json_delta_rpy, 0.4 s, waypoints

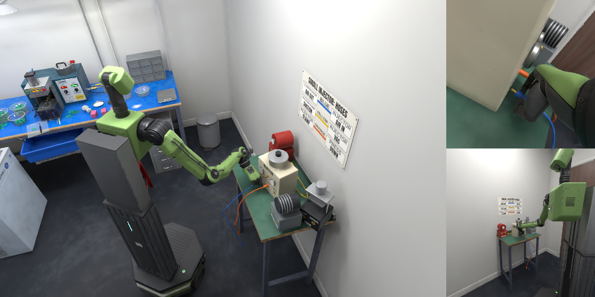R 354 -561 829, 11 -14 -98, -58 -81 6, 3, tips 19 34 106, 18 58 107, 7 46 62, -10 44 55. Base. Camera -772 -934 2131, 68 35 -65, 40 -91 -7

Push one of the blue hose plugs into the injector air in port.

{"arm": {"position": {"x": 2.2, "y": -0.8, "z": 0.8}, "rotation": {"roll": 0.1, "pitch": 0.0, "yaw": 0.0}, "grip": 0.00, "thumb": {"thumb_x": 0.8, "thumb_y": 9.7, "thumb_z": -4.3}, "index": {"index_x": 2.0, "index_y": -10.9, "index_z": -7.0}, "middle": {"middle_x": 0.0, "middle_y": 0.0, "middle_z": 0.1}, "ring": {"ring_x": 0.0, "ring_y": 0.0, "ring_z": 0.1}}, "base": {"forward": 0.1, "left": 0.0, "turn_left": 0.0}}
